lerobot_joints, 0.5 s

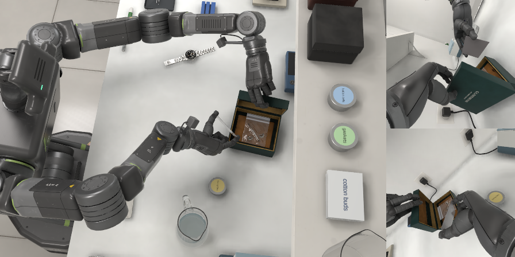R joints 137 8 -132 104 40 -43 -156, 626 69 887, 45 79 -41, 73 -59 -34, 57, tips 15 -3 125, 15 93 126, 6 45 62, -10 43 56, -22 42 51. L joints 93 26 -43 47 103 -77 -92, 729 158 923, 50 -32 -81, 17 95 -27, 25, tips 15 -30 123, 24 -69 125, 6 -70 125, -10 -43 56, -22 -42 51. Torso joints 135. Camera 566 -466 2124, -3 39 -92, 99 10 1
{"right_j1.pos": 137.3, "right_j2.pos": 8.2, "right_j3.pos": -131.7, "right_j4.pos": 103.5, "right_j5.pos": 40.3, "right_j6.pos": -43.1, "right_j7.pos": -155.8, "right_grip.pos": 59, "right_thumb_x.pos": 14.9, "right_thumb_y.pos": -2.6, "right_thumb_z.pos": 125.0, "right_index_x.pos": 15.4, "right_index_y.pos": 92.7, "right_index_z.pos": 126.3, "right_middle_x.pos": 6.1, "right_middle_y.pos": 45.4, "right_middle_z.pos": 62.4, "right_ring_x.pos": -10.0, "right_ring_y.pos": 43.3, "right_ring_z.pos": 55.6, "right_little_x.pos": -21.9, "right_little_y.pos": 42.0, "right_little_z.pos": 50.5, "left_j1.pos": 93.5, "left_j2.pos": 25.5, "left_j3.pos": -42.9, "left_j4.pos": 47.4, "left_j5.pos": 103.0, "left_j6.pos": -77.4, "left_j7.pos": -92.1, "left_grip.pos": 26, "left_thumb_x.pos": 14.6, "left_thumb_y.pos": -29.6, "left_thumb_z.pos": 123.1, "left_index_x.pos": 23.6, "left_index_y.pos": -69.4, "left_index_z.pos": 125.1, "left_middle_x.pos": 6.2, "left_middle_y.pos": -70.3, "left_middle_z.pos": 124.7, "left_ring_x.pos": -10.4, "left_ring_y.pos": -42.6, "left_ring_z.pos": 56.0, "left_little_x.pos": -21.8, "left_little_y.pos": -41.6, "left_little_z.pos": 51.1, "t1.pos": 134.9}

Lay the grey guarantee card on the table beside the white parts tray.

{"right_j1.pos": 141.8, "right_j2.pos": 8.9, "right_j3.pos": -123.7, "right_j4.pos": 109.1, "right_j5.pos": 73.1, "right_j6.pos": -54.9, "right_j7.pos": -164.9, "right_grip.pos": 43, "right_thumb_x.pos": 15.5, "right_thumb_y.pos": 6.6, "right_thumb_z.pos": 126.4, "right_index_x.pos": 15.8, "right_index_y.pos": 82.9, "right_index_z.pos": 127.2, "right_middle_x.pos": 6.1, "right_middle_y.pos": 45.4, "right_middle_z.pos": 62.4, "right_ring_x.pos": -10.1, "right_ring_y.pos": 43.5, "right_ring_z.pos": 55.4, "right_little_x.pos": -21.5, "right_little_y.pos": 42.0, "right_little_z.pos": 50.5, "left_j1.pos": 93.3, "left_j2.pos": 25.4, "left_j3.pos": -43.0, "left_j4.pos": 47.1, "left_j5.pos": 102.9, "left_j6.pos": -77.3, "left_j7.pos": -92.0, "left_grip.pos": 11, "left_thumb_x.pos": 19.0, "left_thumb_y.pos": -37.6, "left_thumb_z.pos": 121.2, "left_index_x.pos": 21.9, "left_index_y.pos": -59.6, "left_index_z.pos": 122.6, "left_middle_x.pos": 6.4, "left_middle_y.pos": -69.3, "left_middle_z.pos": 125.0, "left_ring_x.pos": -10.6, "left_ring_y.pos": -42.9, "left_ring_z.pos": 55.8, "left_little_x.pos": -21.2, "left_little_y.pos": -40.8, "left_little_z.pos": 51.4, "t1.pos": 134.7}
